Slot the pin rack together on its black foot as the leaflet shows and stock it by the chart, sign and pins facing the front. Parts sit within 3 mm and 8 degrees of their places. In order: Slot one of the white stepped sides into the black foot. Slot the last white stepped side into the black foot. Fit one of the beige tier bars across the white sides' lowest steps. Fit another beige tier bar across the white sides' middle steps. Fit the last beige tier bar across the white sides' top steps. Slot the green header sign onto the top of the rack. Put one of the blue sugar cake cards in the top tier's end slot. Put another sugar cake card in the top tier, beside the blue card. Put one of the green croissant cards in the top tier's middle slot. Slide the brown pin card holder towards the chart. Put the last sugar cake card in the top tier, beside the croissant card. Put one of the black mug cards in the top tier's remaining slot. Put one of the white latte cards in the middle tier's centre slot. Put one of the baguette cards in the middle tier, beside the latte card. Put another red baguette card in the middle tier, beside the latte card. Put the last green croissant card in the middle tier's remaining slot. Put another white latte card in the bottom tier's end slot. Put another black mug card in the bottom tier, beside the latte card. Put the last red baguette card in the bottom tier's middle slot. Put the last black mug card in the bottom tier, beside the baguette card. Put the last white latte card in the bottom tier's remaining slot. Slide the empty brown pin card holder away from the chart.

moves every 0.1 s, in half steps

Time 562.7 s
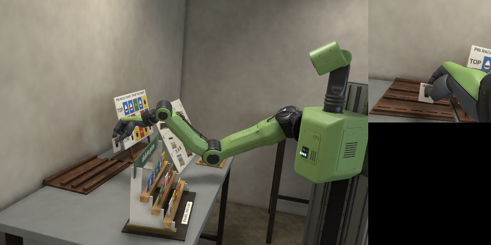C513 R443595566455588482422472555000t521549620i520561626m505535576r491533567e538608578

R552432543507510501500
R553434540507510501500
R555432539506510504500
R555432539506510504500
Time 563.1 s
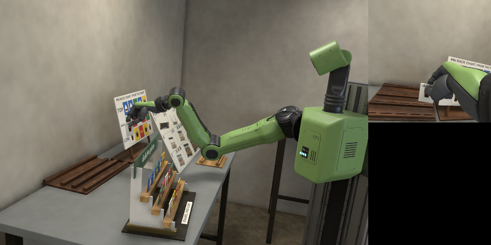C513 R454580575452587489427467559000t521549620i520561626m505535576r491533567e538605585

R554434538506510504500
R549442533506508504500
R542454525504506505500
R524476514
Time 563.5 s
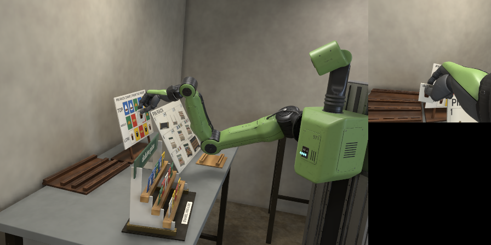C513 R464569581448585495432462562000t521549620i520561626m505535576r491533567e538600591

R508494503500502500500
R500500500
hold
hold
B493500507
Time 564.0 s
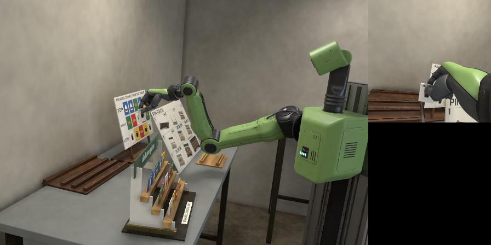C513 R464569581448585495432462563000t521549620i520561626m505535576r491533567e538600592

R500500500 B480500518
B466499530
R509494501 B454498539
B445498547
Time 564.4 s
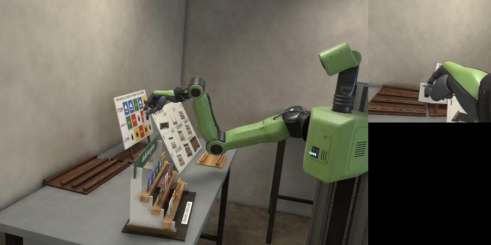C513 R472569572449586491427462557000t521549620i520561626m505535576r491533567e545600588

B440498551
R500500500 B439497553
B442497553
B448498546
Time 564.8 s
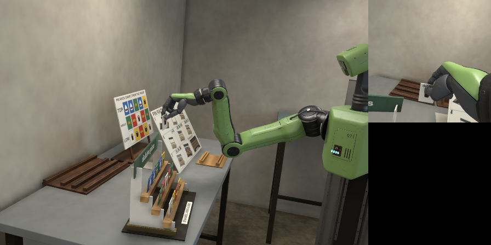C513 R492569556451585483419462544000t521549620i520561626m505535576r491533567e561600584

B457498537
B468499528
R498502498 B482499515
R496502500 B496500508
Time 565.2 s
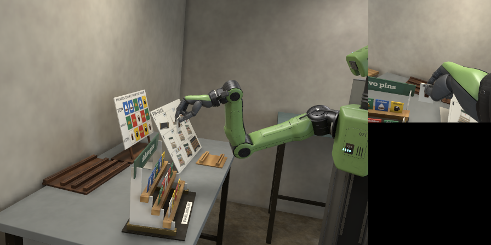C513 R503568550452585479415462537000t521549620i520561626m505535576r491533567e569600583

B506500517
R496502494 B511500533
B512500541
B510500535
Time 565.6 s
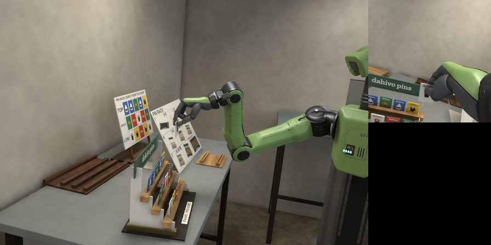C513 R501569532454586475412462530000t521549620i520561626m505535576r491533567e566600571

B505500518
R502498506
hold
hold
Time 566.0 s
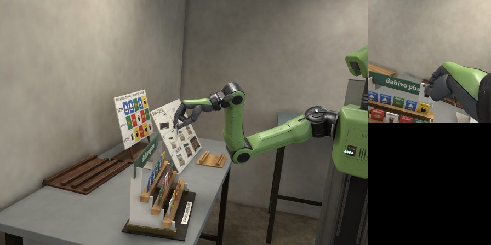C513 R502569526455585474412462528000t521549620i520561626m505535576r491533567e564600567

hold
hold
hold
hold
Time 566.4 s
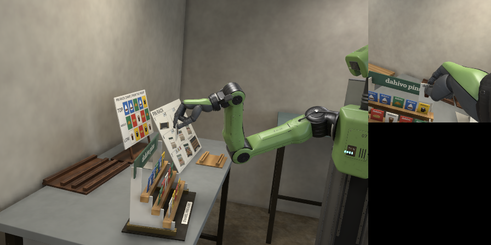C513 R502569526455585474412462528000t521549620i520561626m505535576r491533567e564600567

hold
hold
R504526500
R506552500500502502500
R508572502500502504500
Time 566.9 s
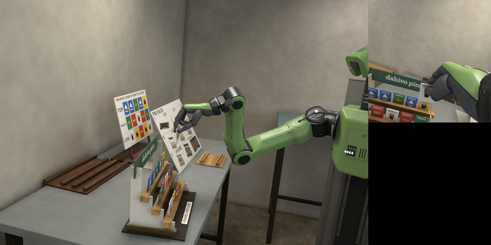C513 R502574526454585474412461528000t521549620i520561626m505535576r491533567e566603570

R510584502500502504500
R514588500498500504500
R514588502
R514588502498498502500
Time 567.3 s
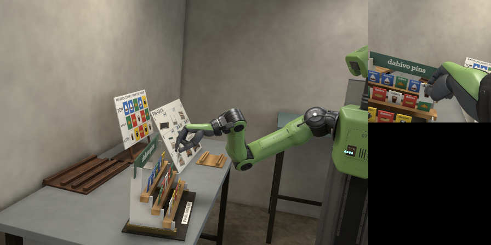C513 R505593527452584474413459529000t521549620i520561626m505535576r491533567e572614582

R514586502496496500500
R514576502496496500500
R512560502496496498500
R506534502
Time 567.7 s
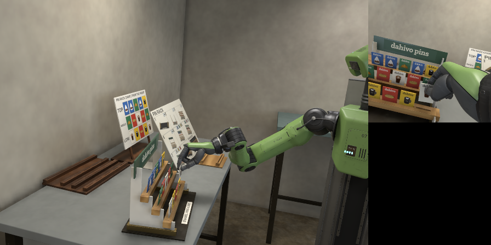C513 R507609528452583470413460528000t521549620i520561626m505535576r491533567e579619593

hold
hold
R502500498
hold
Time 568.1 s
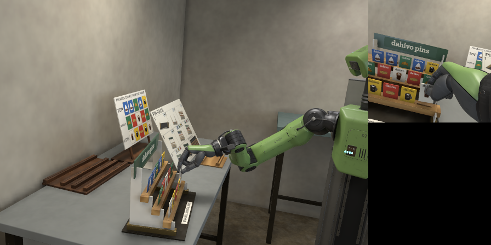C513 R508611528453583470413460528000t521549620i520561626m505535576r491533567e579619594

R502508498500498500500
R502514498
R500514500
R500508500
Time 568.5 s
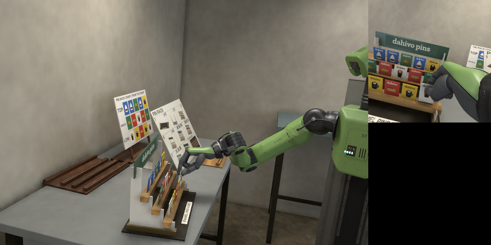C513 R508613528453583469412461527000t521549620i520561626m505535576r491533567e580620595

R500506500498500500500
R500504498
R500502498
R500502496
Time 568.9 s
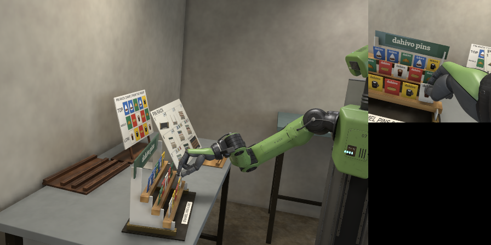C513 R508614527453583469412461527000t521549620i520561626m505535576r491533567e580620595

R500504498
R500506500500500500500
R502506500
R502508500
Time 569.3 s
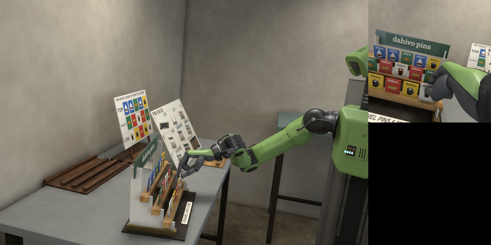C513 R508615527454583468412461527000t521549620i520561626m505535576r491533567e581621595

R502508500500500500500
hold
R500502500500500500500
hold
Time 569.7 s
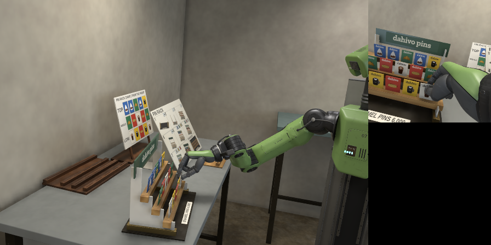C513 R508616527454583468412462527000t521549620i520561626m505535576r491533567e581621596

hold
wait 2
Rt502493503i500508500
Rt503489504
Rt503486505i499508500
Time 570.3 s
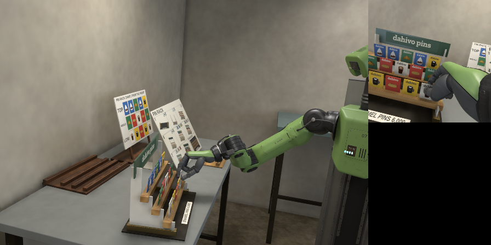C513 R508616527454583468412462527000t523543623i520566626m505535576r491533567e581621596

Rt499496502i500503500
Rt497502500i501499500
Rt497504499
Rt498502499
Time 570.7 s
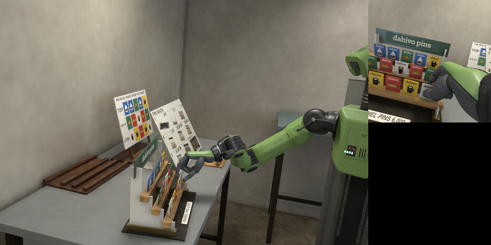C513 R508616527454583468412462527000t521540624i521568626m505535576r491533567e581621596

hold
Rt499500500
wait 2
R502488500
R502476500502502502500
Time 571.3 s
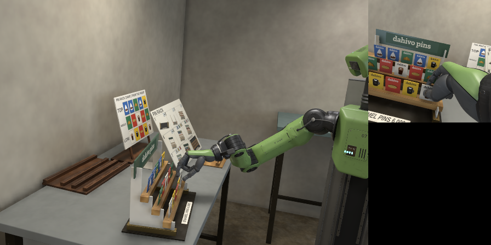C513 R508615527454583468412461527000t520541624i521568626m505535576r491533567e581621596

R502468498
R500462500504502502500
R496450510506502506500
R490438520510504508500
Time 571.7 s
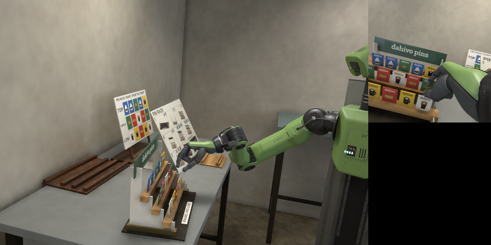C513 R507605529450582472414457527000t520541624i521567626m505535576r491533567e578618593

R489440522510504508500
R494452518508504508500
R498474512
R498490504
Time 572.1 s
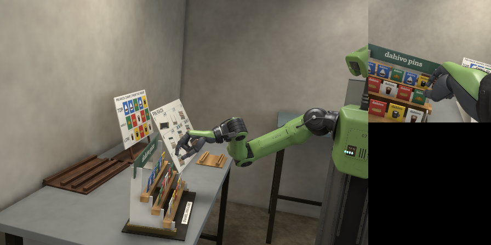C513 R506597532447581477416453527000t520541624i521567626m505535576r491533567e575614593

hold
hold
B501500501
R502500500 B509500510
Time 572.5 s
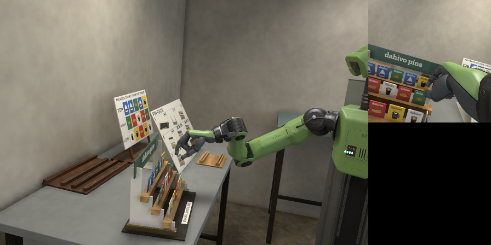C513 R506597532447581477416453527000t520541624i521567626m505535576r491533567e574613593

B523501526
B538502544
R495506488 B549502555
B554503559
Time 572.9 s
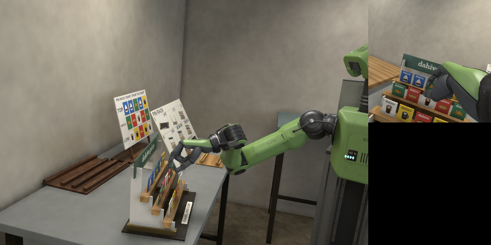C513 R500597494450581470413453515000t520541624i521568626m505535576r491533567e562614569

R502498498500500500500 B552503558
B544502549
B531501533
R502496507 B515501516
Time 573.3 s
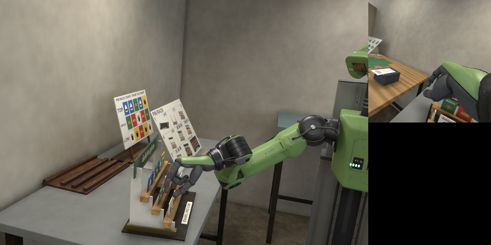C513 R500597455455582464412453503000t520541624i521568626m505535576r491533567e551614535

R502496509 B498500511
R502496509 B484500520
R503496503 B477500531
B478500531
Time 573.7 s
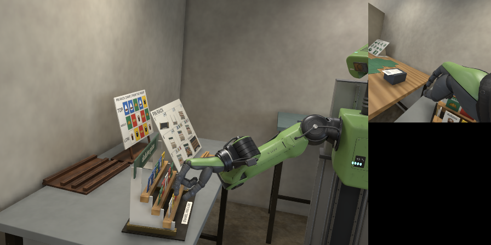C513 R508596452457581461412453498000t520541624i521567626m505535576r491533567e552613532

B488500519
R498502499
hold
hold
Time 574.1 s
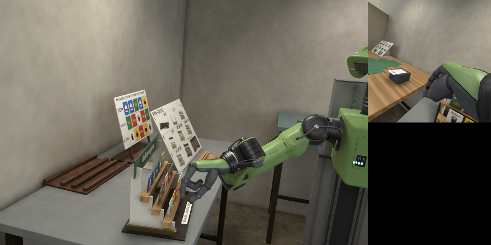C513 R511597450458581460412453496000t520541624i521567626m505535576r491533567e554613531

hold
hold
hold
R480498512506506500500
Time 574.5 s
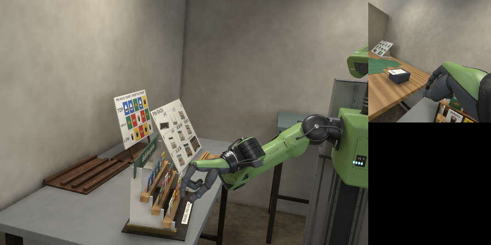C513 R510597450458582460412453496000t520541624i521567626m505535576r491533567e554613531

R459494527513512499500
R446490539519518497500
R440488547521520495500
R437484555521522495500
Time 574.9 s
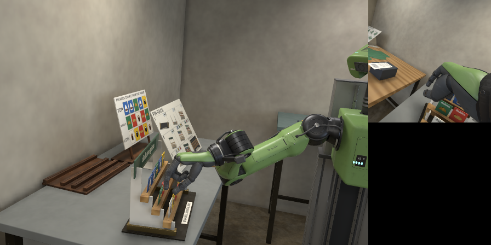C513 R498595460456587478411455502000t520541624i521567626m505535576r491533567e551609530

R441484561522522494500
R446484565521522491500
R450484566519522490500
R459484561516520491500
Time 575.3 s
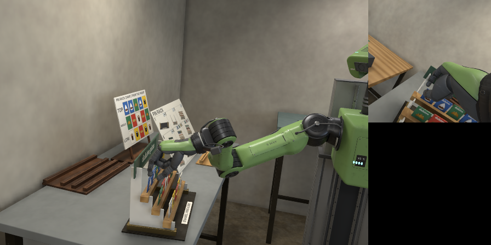C513 R487592474460592499409460510000t520541624i521567626m505535576r491533567e547601530

R471488551514514493500
R484494530509508495500
R496498511
hold
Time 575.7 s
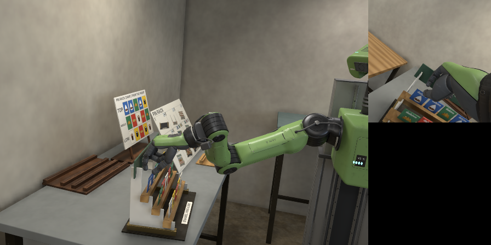C513 R484590479463593505408463513000t520541624i521567626m505535576r491533567e546598531

hold
hold
hold
R501508498
R501514498501502498500
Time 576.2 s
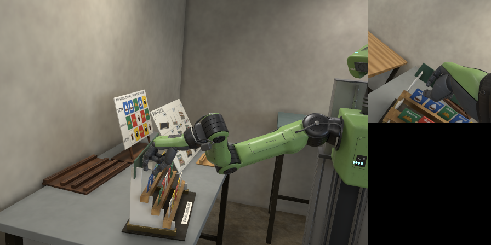C513 R484592479463593505408463513000t520541624i521567626m505535576r491533567e546598531

R501516498
R501514498501502498500
R503514499
R501514498
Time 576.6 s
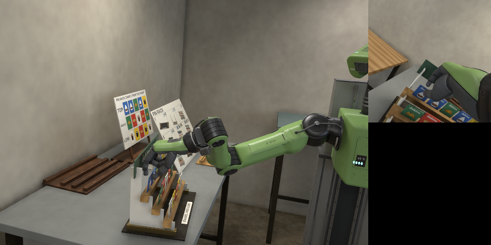C513 R484595479464593506408464514000t520541624i521567626m505535576r491533567e546599531

R496516499
R494518500
hold
R500502500
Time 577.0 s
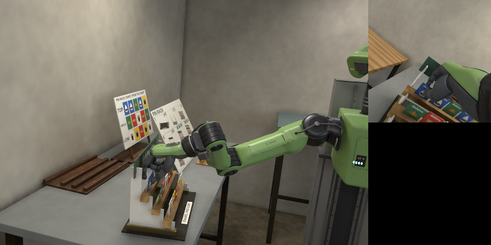C513 R483598479464593506408464514000t520541624i521567626m505535576r491533567e547600532

hold
hold
Rt501508497i500493499
Ri500492500
Ri500494500
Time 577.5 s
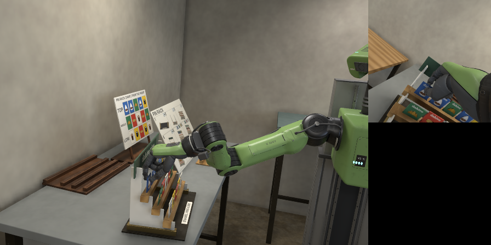C513 R483598479464593506408464514000t521547622i521562626m505535576r491533567e547600532

hold
Rt501503499i499496499
Rt501505498i499495498
Rt501506498i499494498
Rt501507497i500493497
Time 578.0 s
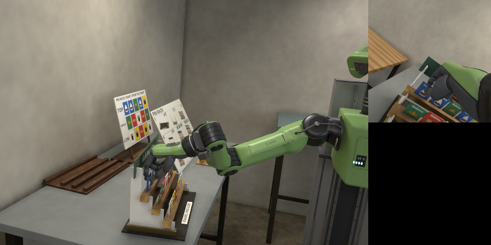C513 R483598479464593506408464514000t521548622i520560626m505535576r491533567e547600532

Rt501507496
Ri501492497
hold
hold
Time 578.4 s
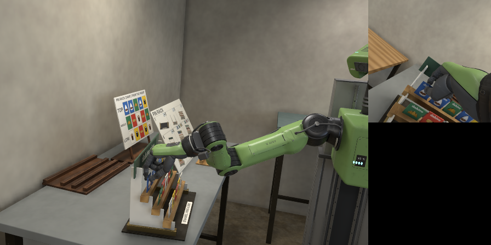C513 R483598479464593506408464514000t521548621i522560625m505535576r491533567e547600532

hold
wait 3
Rt501493503i500508500
Rt502489504
Rt502486504i499508499
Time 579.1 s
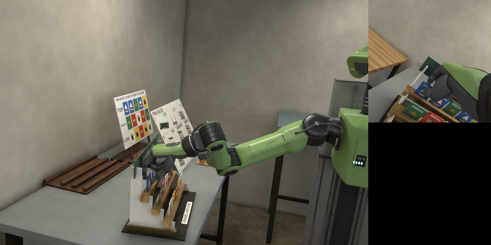C513 R483598479464593506408464514000t523540624i522567625m505535576r491533567e547600532

Rt499496501i499505500
Rt498502500i499501501
Rt497505499i500499501
Ri500498500
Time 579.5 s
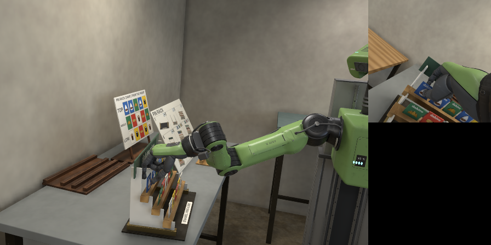C513 R483598479464593506408464514000t521540624i521568625m505535576r491533567e547600532

Rt499501500
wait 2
R503488499
R503476499
R500468500
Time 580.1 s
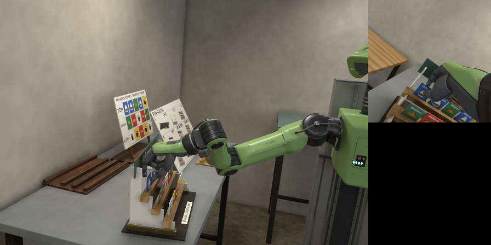C513 R483595479464593506408464514000t520540624i521568625m505535576r491533567e546600531

R503470499500498500500
R520488497
R541510495499500502500
R545524496
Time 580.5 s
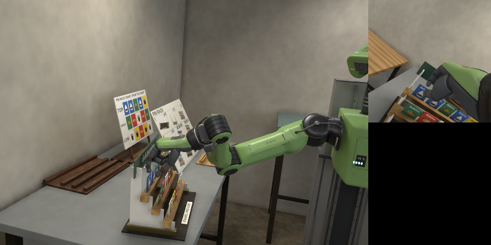C513 R488593479464593505408464513000t520540624i521568625m505535576r491533567e546600531

R538528498499500502500
R520518497
R507506498
hold
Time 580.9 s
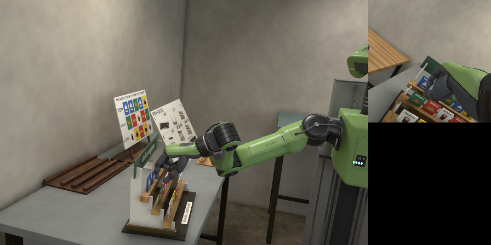C513 R493596478463593505408463514000t520540624i521568625m505535576r491533567e547602533

hold
R499514497501500498500
R500528496
R501530498501500498500
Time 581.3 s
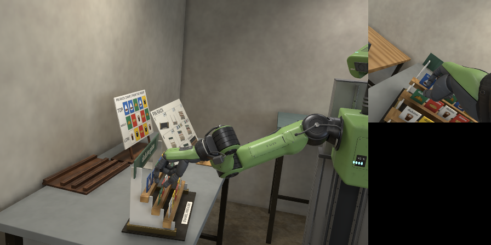C513 R493600478464593505408464513000t520540624i521568625m505535576r491533567e548603534

R501524498
R501520498501500498500
R500518500
R496516500
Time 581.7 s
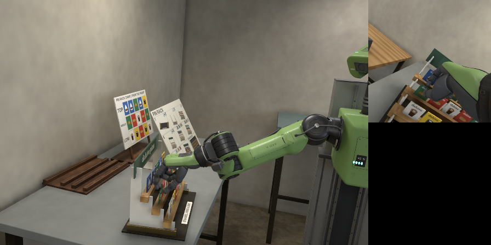C513 R493605478465593506407464513000t520540624i521568625m505535576r491533567e549605535

R493516502
R496510500
hold
hold
Rt501508497i500493500
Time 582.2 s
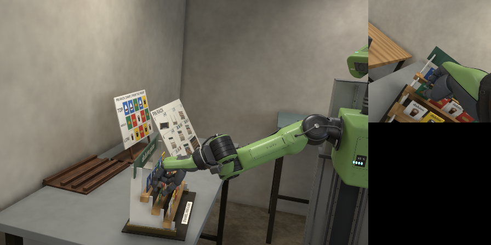C513 R492607478465593506408464513000t520540624i521568625m505535576r491533567e549606536

Ri500492500
hold
hold
Rt500503498i499496500
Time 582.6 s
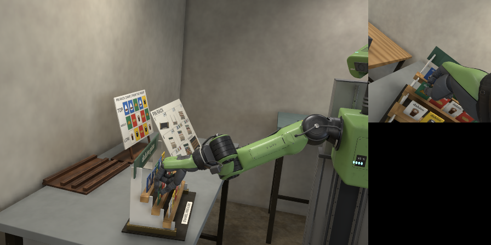C513 R492607478465593506408464513000t521547622i521561626m505535576r491533567e549606536

Rt500505498i499494500
Rt500506497i499493499
Rt500506497i500493498
Rt500507497
